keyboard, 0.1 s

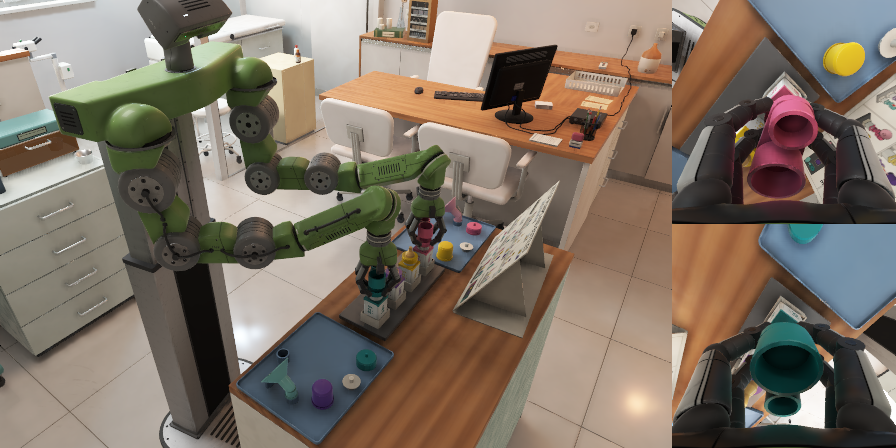R 98 827 963, 0 100 -1, -100 0 -2, 22, tips 19 -18 145, 18 20 146, -18 19 146, -18 -19 146. L 256 826 1182, 0 100 0, 99 0 13, 22, tips 18 19 146, 18 -19 146, -18 -19 146, -18 19 145. Base. Camera 952, 0 55 84, 100 1 0

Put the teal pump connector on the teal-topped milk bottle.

R> e12 x15 L> e12 x15
